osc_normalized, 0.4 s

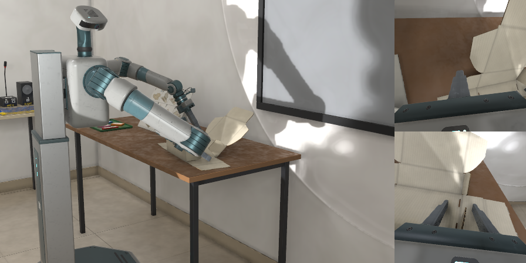R 580 -110 19, 80 1 -61, 1 -100 0, 76. L 704 220 80, 40 -31 -86, -1 -94 34, 0. Base. Camera -464 -2239 652, 42 88 -21, 90 -43 0

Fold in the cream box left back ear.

[0.000, 0.000, 0.000, 0.000, 0.000, 0.000, -0.18, 0.019, -0.012, -0.117, 0.000, 0.000, 0.000, 1.00, 0.000, 0.000, 0.000]
